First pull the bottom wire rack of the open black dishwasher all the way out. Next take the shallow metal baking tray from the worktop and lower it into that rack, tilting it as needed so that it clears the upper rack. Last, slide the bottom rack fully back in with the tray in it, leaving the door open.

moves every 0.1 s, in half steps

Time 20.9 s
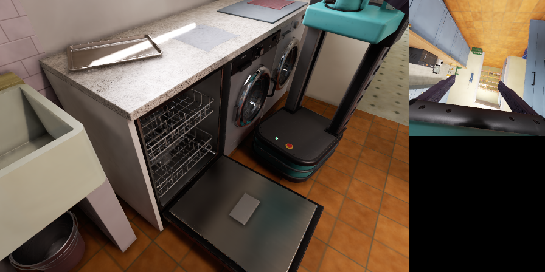C544 R626536383558533426577507564128e599517455

R500500500500500500460
R496506504500498502460
R489516507501496506460
R476534515505490513500
R465554524508484519460
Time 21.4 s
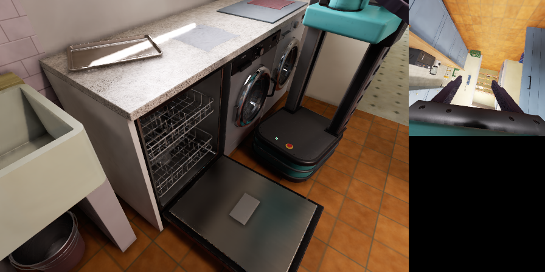C544 R622541385560538430573510567086e597518454

R454568531507478525465
R448578534509476529500
R443582536511476529500
R443582538511474529500
R443580538510474531500
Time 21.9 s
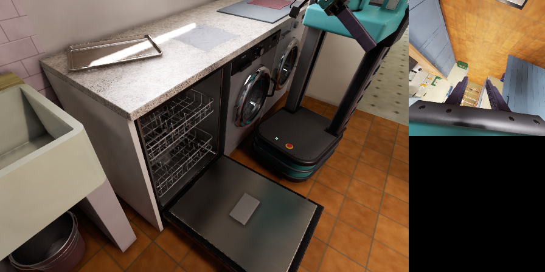C544 R608561394561558446552521583053e583523451

R443582538510474531500
R441582537510476531500
R439580539510476531500
R439580537510476531500
R441580537510474531500
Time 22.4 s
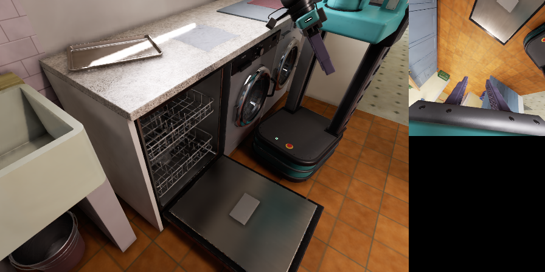C544 R593582404552577464526526593053e574529447

R439580537510474531500
R439580537510476531500
R437578537508476531500
R437578537510476531500
R435578537510476531500
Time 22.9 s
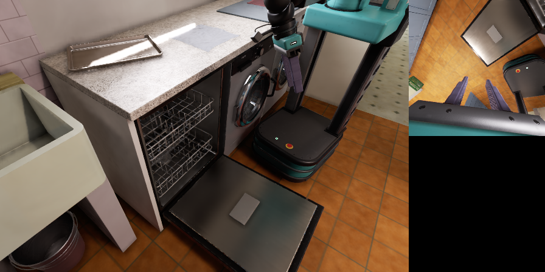C544 R576603413535592481497521598053e569538445

R437578537510474531500
R437578537508474531500
R435576535508476531500
R435576535510476531500
R435576535510476531500
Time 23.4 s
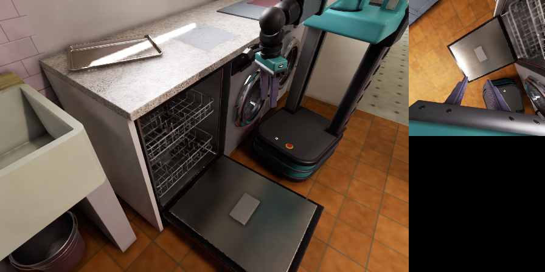C544 R559624422512599494471509595053e569550444

R435574535510474531500
R435572535508474531500
R435574535508476531500
R435574535508476531500
R436572533510476531500
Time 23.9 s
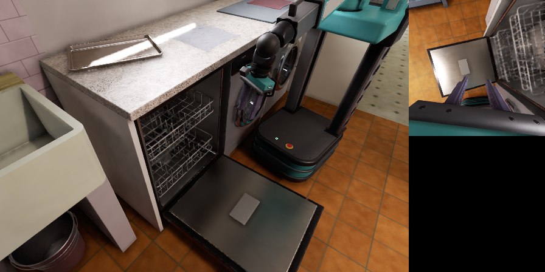C544 R542643431485599501449492586053e570566447

R436572533510476531500
R436572533508476531500
R436570533508474531500
R436570531508474531500
R436570531508476531500
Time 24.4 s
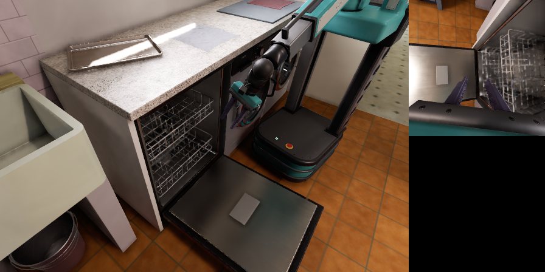C544 R525662439458591501437470571053e571587453

R436570531509476529500
R436568529509476529500
R438566529509476529500
R442562527509478529500
R455548521507482523500
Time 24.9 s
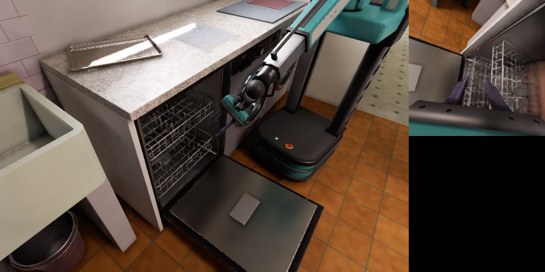C544 R509679446437577496434448554053e570610461

R470532515504488515500
R485516506501494508500
hold
R498500500
hold
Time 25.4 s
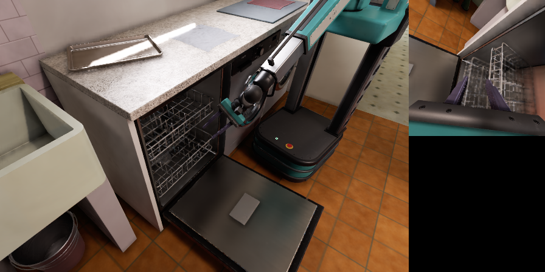C544 R506683447433574494434444551053e570617464

hold
R500500500
R500506500
R500514500e500514500
R500524500e500524500
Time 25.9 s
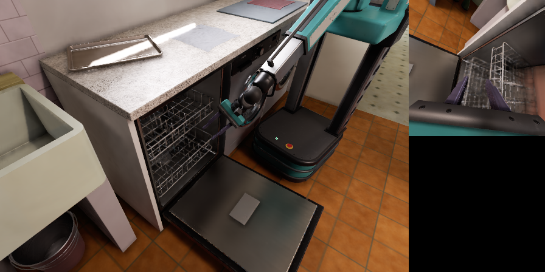C544 R506685447433574494434444551053e570618464

R500532500e500534500
R500540500e500540500
R500548500e500548500
R500552500e500552500
R500554500e500554500
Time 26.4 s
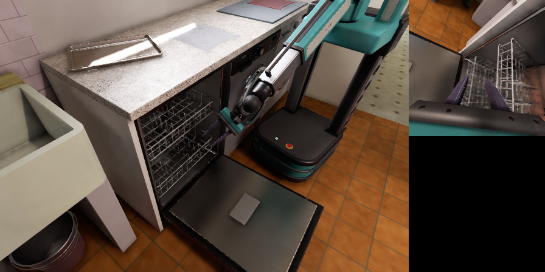C544 R506697447433574494434444551053e569630464

R500548500e500548500
R500544500e500544500
R500542500e500542500
R500544500e500544500
R500544500e500546500
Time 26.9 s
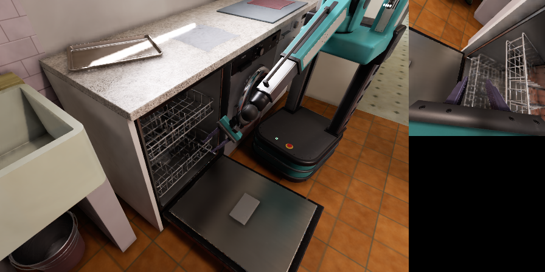C544 R506709447433574494434444551053e569642464

R500546500e500546500
R500546500e500546500
R500546500e500546500
R500544500e500544500
R500544500e500544500
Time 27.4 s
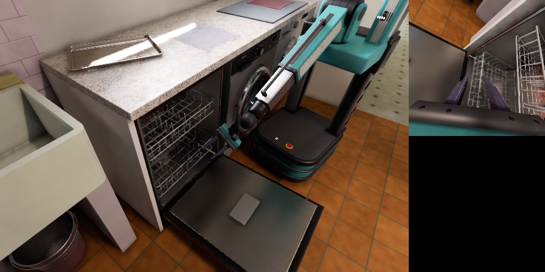C544 R506721447433574494435444551053e569654464

R500544500e500544500
R500544500e500544500
R500544500e500544500
R500542500e500542500
R500540500e500540500
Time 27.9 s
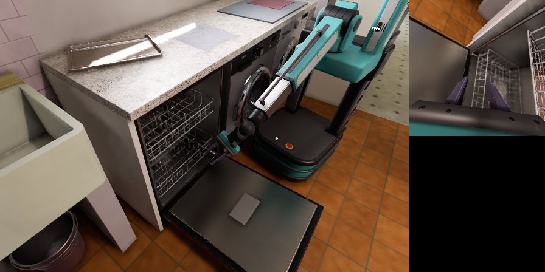C544 R506732447433574494434444551053e569665464

R500540500e500540500
R500542500e500542500
R500542500e500542500
R500540500e500542500
R500540500e500540500
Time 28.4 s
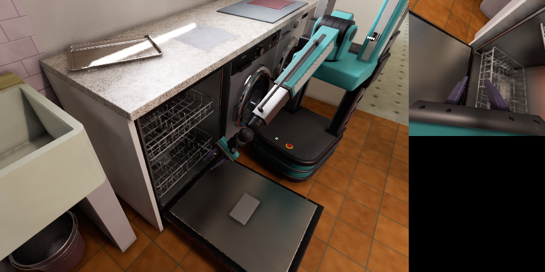C544 R506743447433574494434444551053e569676464

R500534500e500536500
R500524500e500526502
R500516500
hold
hold
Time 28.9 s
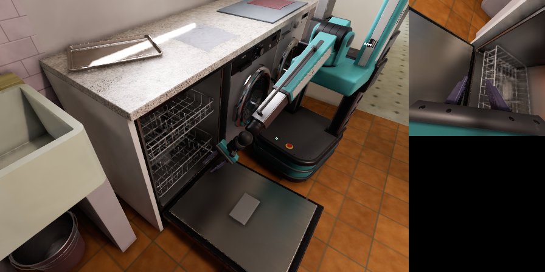C544 R506747447433574494434444551053e570682464

hold
hold
R491504507
R482508516
R464514528
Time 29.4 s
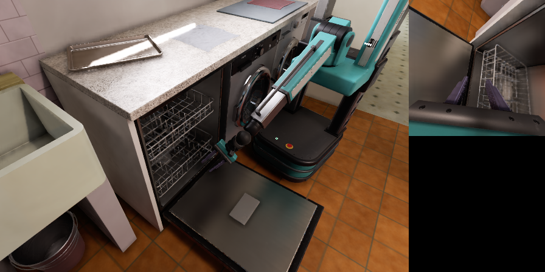C544 R504749449433574494434444551053e568683465

R447520538
R434526551
R425528556
R425530558500502500500
R427532552
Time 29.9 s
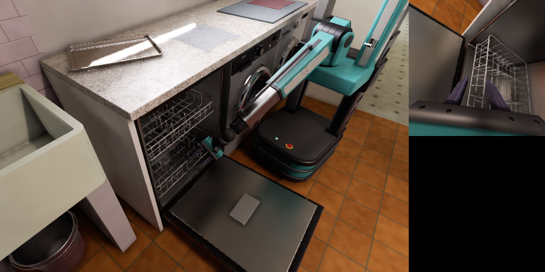C544 R486756462433574495435445552053e552689475

R435536539
R442536527
R454536515
R463534508
R471528503
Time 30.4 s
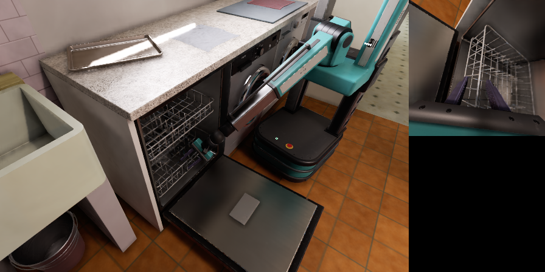C544 R473765467433574495435445552053e539698479

R480520502502502500460
R488512499502500500460
R494508499500500500460
hold
R500500500500500500460
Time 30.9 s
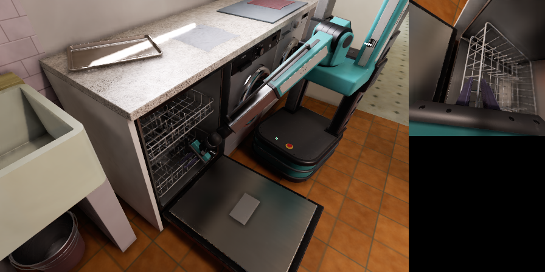C544 R471768467433574495435445552020e536701479

R498498500500500500475
hold
hold
hold
hold
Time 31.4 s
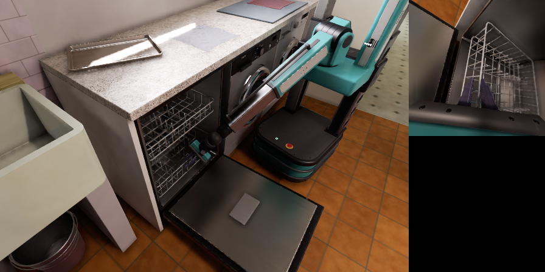C544 R471768467434575494434446552019e535701479

R505496495
R516496484
R540496467502500502500
R558496451500500500500
R574496438498500500500
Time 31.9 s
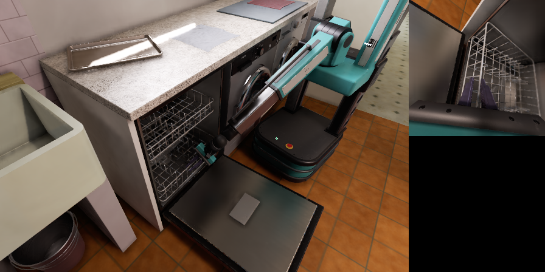C544 R480768459435576494433448553019e542700474

R581496431498500500500
R583498429498500498500
R583498429496500498500
R583498427496500498500
R585498428498500500500
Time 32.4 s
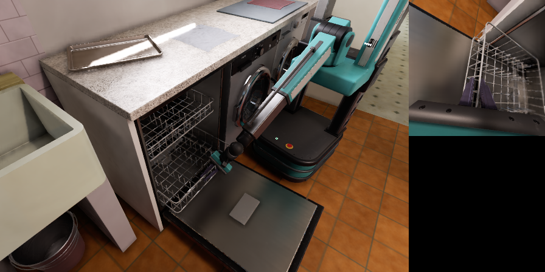C544 R503768441439579491431453555017e560698461

R583498427498500500500
R583500427496500498500
R583500427496500498500
R583500427496500498500
R583500427496500498500
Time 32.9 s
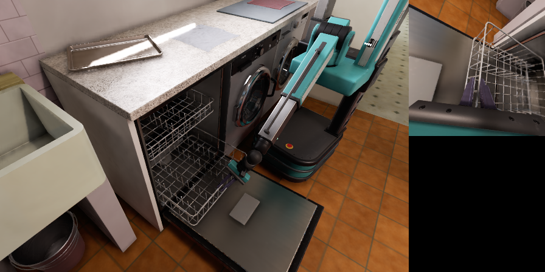C544 R526768423442581488429457556015e578696448

R583500427496500498500
R583500425496500498500
R581500427496500498500
R574502434
R561502445498500500500
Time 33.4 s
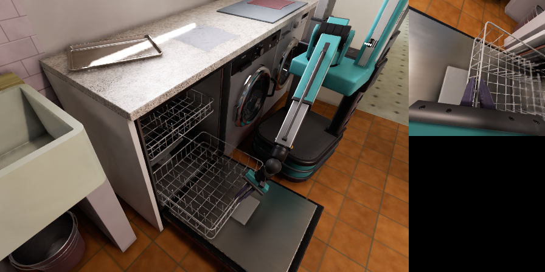C544 R547767407445583486427462557014e595695434

R543502459
R527502473
R514502482500500502500
R508502487
R503502492
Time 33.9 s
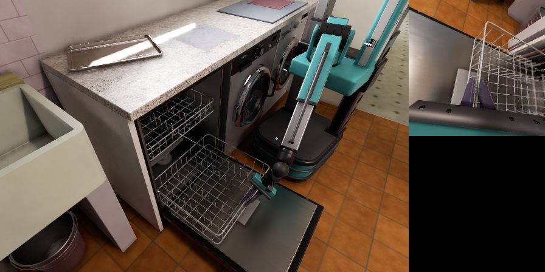C544 R553767402447583485427463558013e601694429

hold
hold
R501500494500500502540
R503498494
R504494496
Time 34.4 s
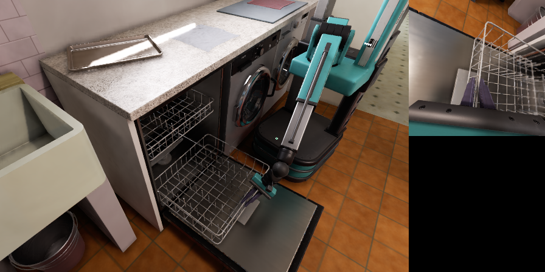C544 R553767402447583485427464558013e601694429

R506490497
R514480498
R518472504
R521448511
R524422515500498502477
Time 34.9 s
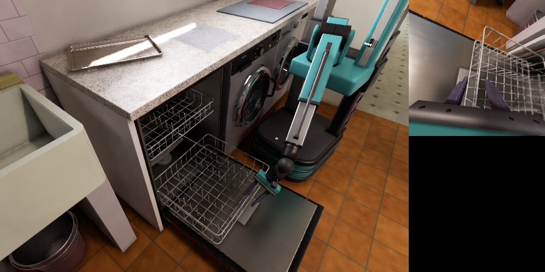C544 R558758402446583485427463558053e605688430

R514402520502496500500
R499392522502496500500
R485388524502494500500
R479388524502494502500
R475390523502494502500
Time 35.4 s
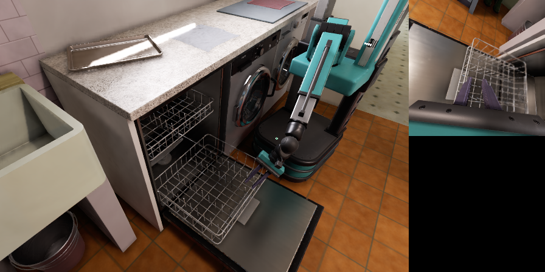C544 R556730408446583483425462553030e605663438

R473390523502494502500
R473388523502494500500
R473388523502494500500
R473388523502494502500
R475390523502494502500
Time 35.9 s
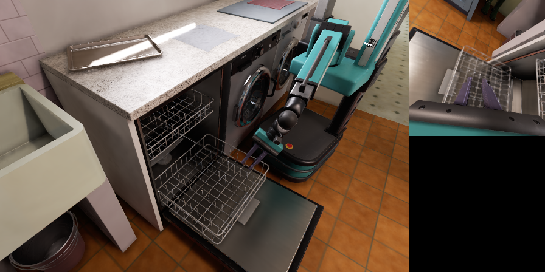C544 R549701414447583482422460548030e600638446

R475390523502494502500
R475390523504494502500
R473388523504494502500
R473388523502494500500
R473390523502494500500
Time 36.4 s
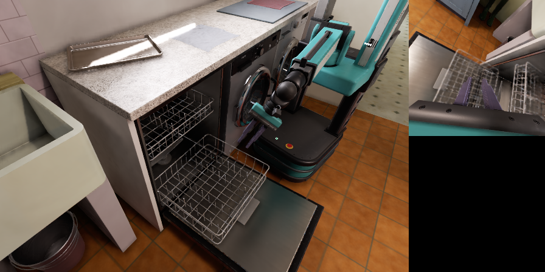C544 R542672420448583480419459543030e595614453

R475390523502494502500
R473390525502494502500
R470392529502492502500
R468394532504492502500
R466396534504492502500
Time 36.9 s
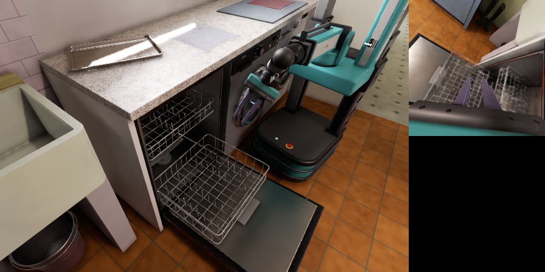C544 R535643427448583478417457536030e589591460

R463396538504492502500
R461400542504492502500
R458404547506490503500
R453408553505490505500
R451412559505490505500
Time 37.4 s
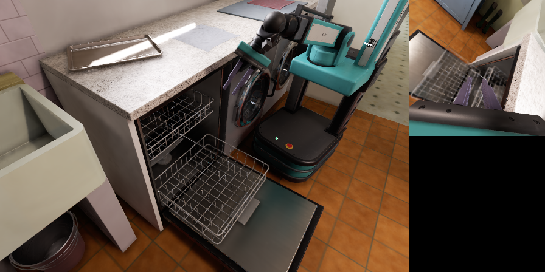C544 R524618439448582477415454527030e580569469

R448416562505490505500
R444422566507488505500
R441428570507488505500
R439436575507488505500
R438440579507486505500
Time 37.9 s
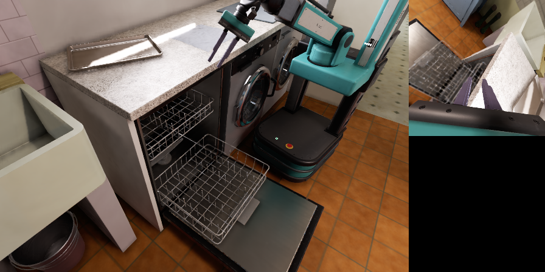C544 R509599457448582476415450514030e567553484

R436448583509486505500
R434456585509486505500
R433464589509486507500
R433470591509486507500
R431476590509486507500
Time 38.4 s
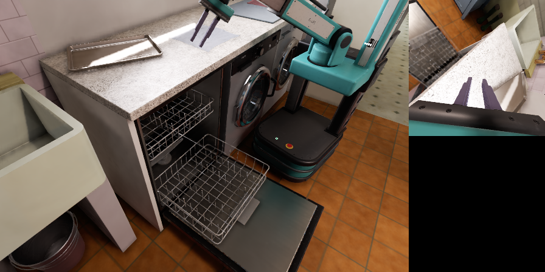C544 R491588480447581475416445498030e551543502

R429482590509486507500
R430490594509486507500
R432494595511486507500
R430498594511488507500
R431502592509488507500
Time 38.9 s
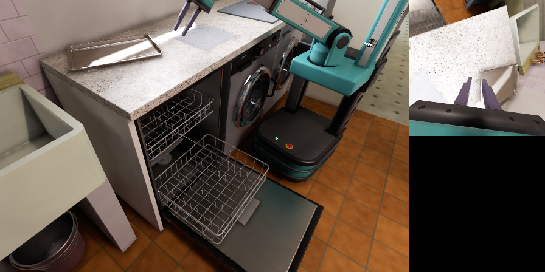C544 R472586504446580475421441483030e535541522

R430508594509486507500
R433512593509486507500
R437514587509488507500
R444514578509490505500
R459510558507492505500
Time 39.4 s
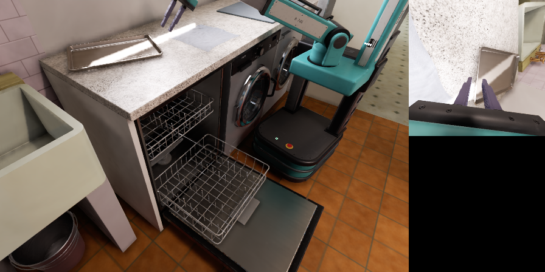C544 R456590526444579474427439469030e519543542

R473506537
R488504517502498502500
hold
R500500500
hold
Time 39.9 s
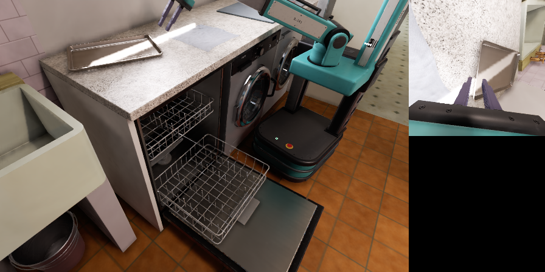C544 R453590529444579474428438468030e516544546

hold
R494506497
R487514492
R475530487
R468540484
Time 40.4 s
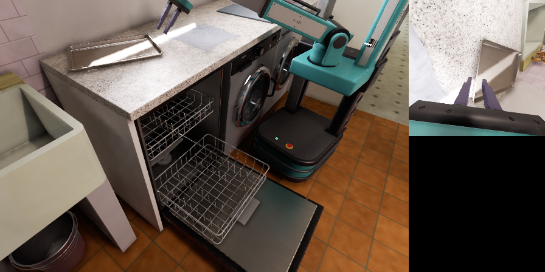C544 R450595527444579475428438468030e514547545

R464544484
R466544484
R469538486500498500500
R477532489
R483522492500500500500
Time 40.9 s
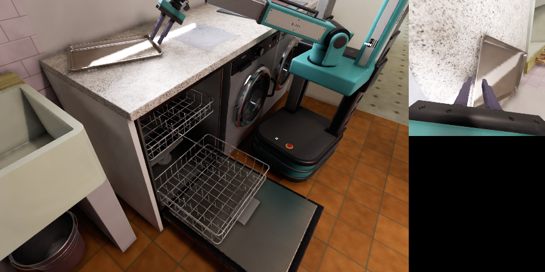C544 R442605524444579474428438467030e506556542

R489518495500500500486
R492516497
R496516500
R496518500
R496510498500500500483
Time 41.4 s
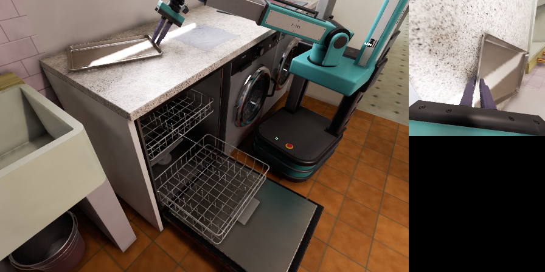C544 R441607523444579474428439467009e504558541

hold
hold
hold
hold
R509500493500498500500
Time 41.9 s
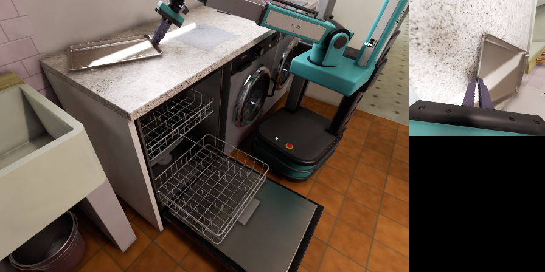C544 R441607523444579474429438467009e504558541

R520494482500496500500
R544492465500490498500
R564490453500484500500
R577494445500480500500
R579494443500478500500
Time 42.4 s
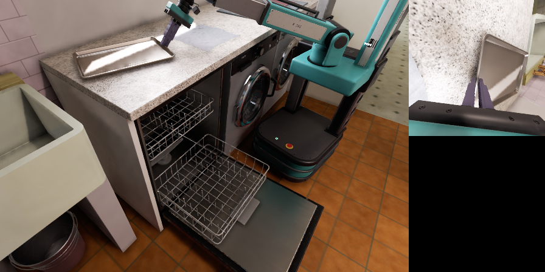C544 R455606513448579468433439459009e515558536

R578496441500480500500
R578496439500480500500
R578498439500480500500
R578498439498478500500
R576498439498480500500
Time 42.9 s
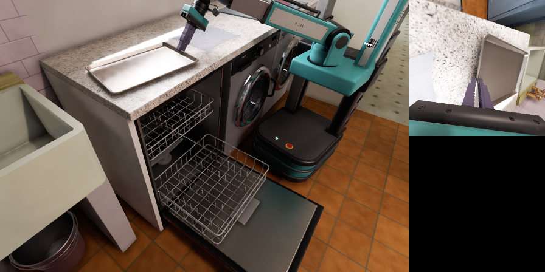C544 R476606497454579459442438447009e530558529

R574498436500480500500
R572500436500480500500
R565500441500480500500
R550500456500486500500
R534500472500492500513
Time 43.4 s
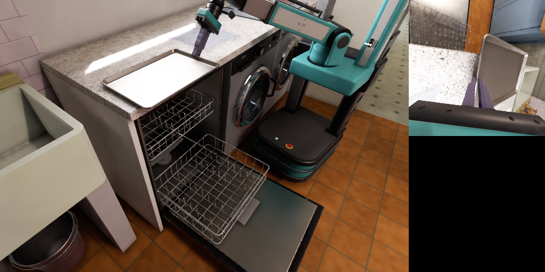C544 R492606484461579452450438439009e543559521

R516500488500496500500
R506498497
R502496502
hold
hold
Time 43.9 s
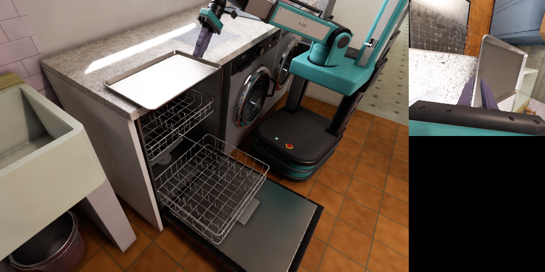C544 R494605483461579452451438439022e544559520

hold
hold
hold
R504490502
R507476507
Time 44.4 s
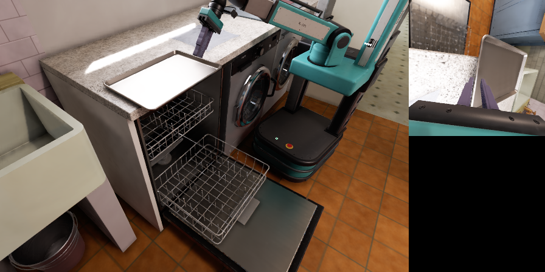C544 R494604483462579452451438438022e544558521

R515458506500502500500
R523448497500506504532
R530450467497514508500
R535460440495522511500
R540466420494528515500
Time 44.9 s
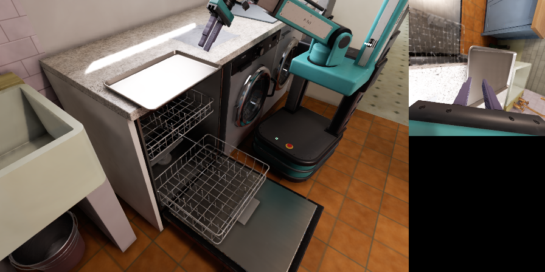C544 R502593476451575455448434446043e555551515

R542468414494530517500
R543468410494530517500
R543466410494530517500
R543466410492530517500
R541470412492530519500
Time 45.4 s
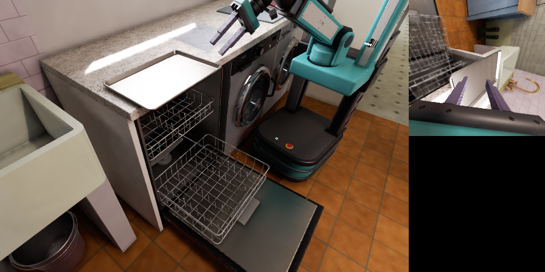C544 R513584453429563468447423465054e579551490

R534476415492530519500
R528482421491530521500
R515494427491528523500
R502504436491528525500
R488518446491526527500
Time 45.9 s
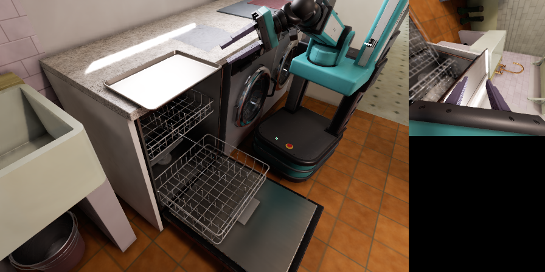C544 R518582434412545485457411484054e594559464

R475528455492522529500
R460540467492520531500
R448552478492518531500
R437562488492514531500
R432566496492510531500
